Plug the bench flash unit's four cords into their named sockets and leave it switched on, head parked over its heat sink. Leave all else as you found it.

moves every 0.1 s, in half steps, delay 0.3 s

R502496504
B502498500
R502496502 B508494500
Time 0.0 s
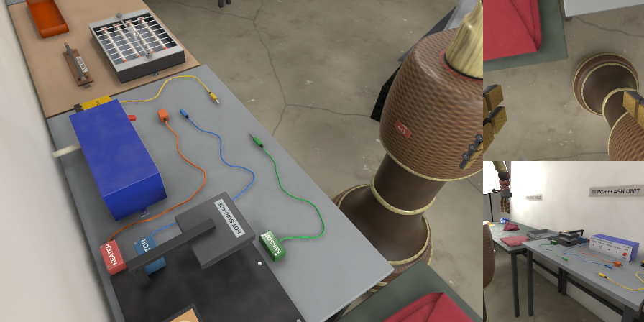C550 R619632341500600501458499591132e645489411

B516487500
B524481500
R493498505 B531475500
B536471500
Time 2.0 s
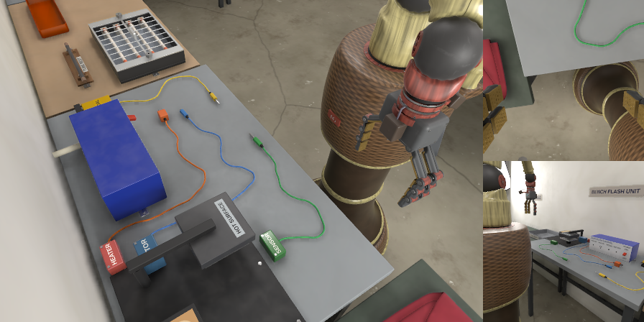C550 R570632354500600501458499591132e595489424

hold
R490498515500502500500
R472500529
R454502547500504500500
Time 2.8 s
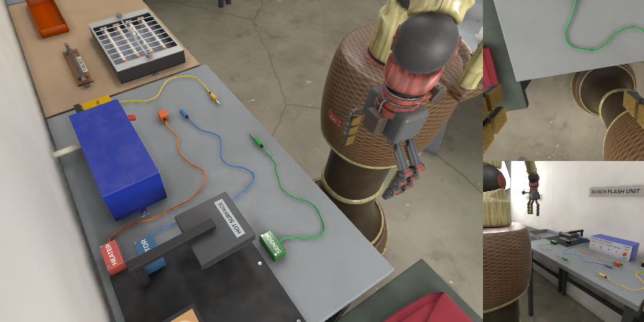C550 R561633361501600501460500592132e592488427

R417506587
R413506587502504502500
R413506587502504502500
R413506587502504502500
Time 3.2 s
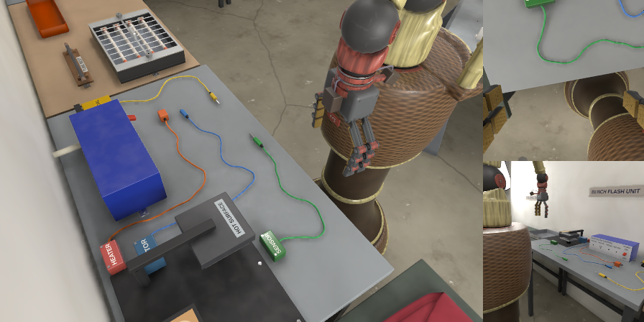C550 R547634375501600500462500593132e589487432

R415506587
R415506587502504502500
R415506587
R413506589502504502500
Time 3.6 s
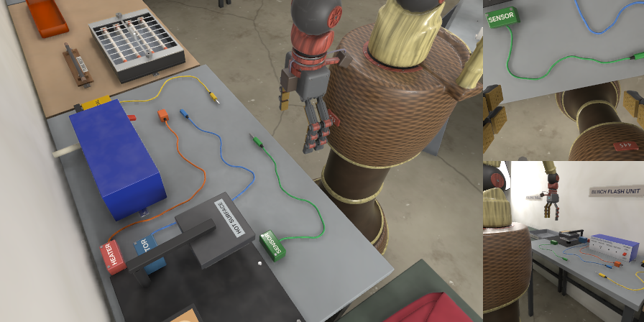C550 R528636393501600500465501594132e580488439

R413506587502504502500
R413506587
R416506585502504504500
R422506582
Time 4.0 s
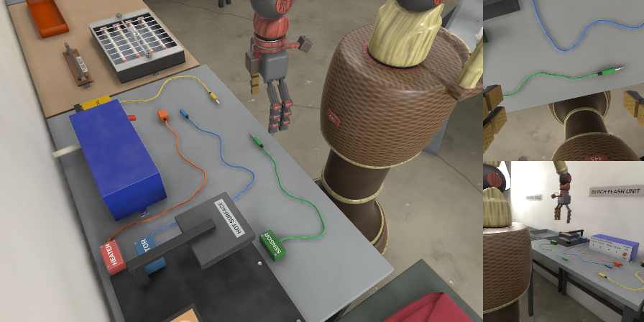C550 R511638410501600499467501594132e571490444

R429504574502504502500
R438502563
R448502552502504502500
R457502541502504502500
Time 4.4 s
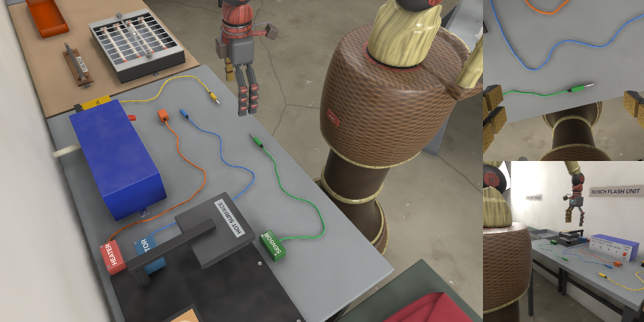C550 R497640424501600499469501595132e564492448

R468500533502504502500
R484498520
hold
hold
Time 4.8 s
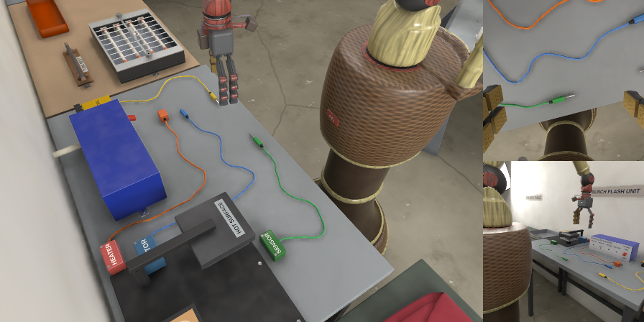C550 R485641434500600499472501596132e557495452

hold
hold
hold
hold
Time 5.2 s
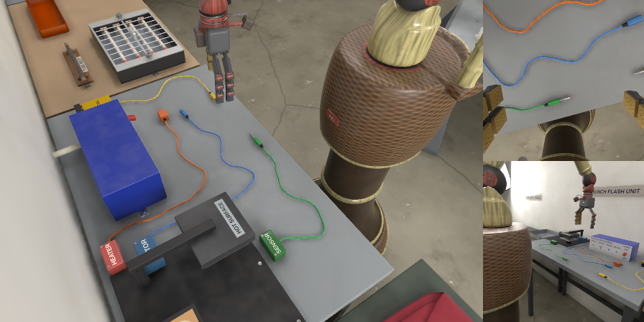C550 R485641435500600500472500596132e556495453

R502496502
R502494502
hold
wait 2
R491508507500514500460
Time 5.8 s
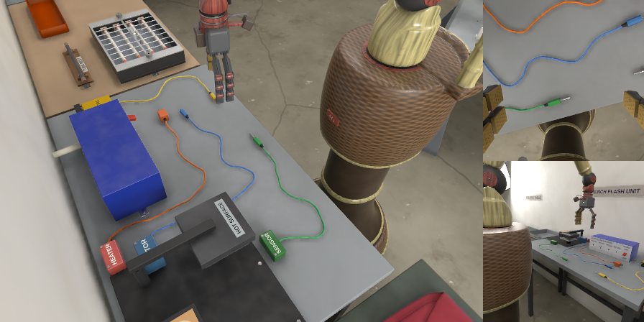C550 R485641435500600500472500596132e557495453

R478518516500528500460
R463530524500538500460
R452536529500538500500
R442546535500536500460
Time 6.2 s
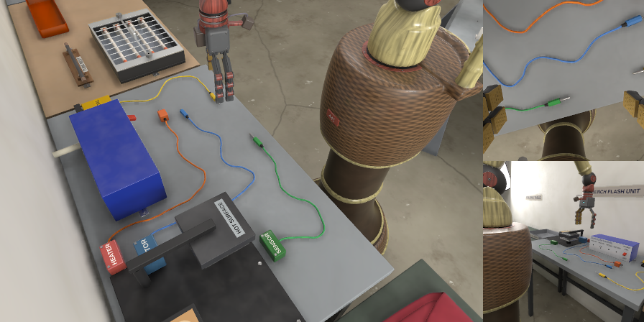C550 R484641436500600500475500597132e556496453

R433554541500536500460
R428558544500536502460
R424560546500536502460
R424562546500536502460
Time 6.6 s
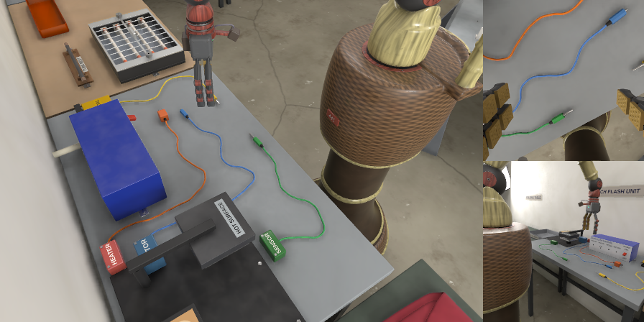C550 R475649441501600500500500600117e546502454

R424562546500536502463
R426560544502536502500
R429556542502536502500
R435550537502536502500
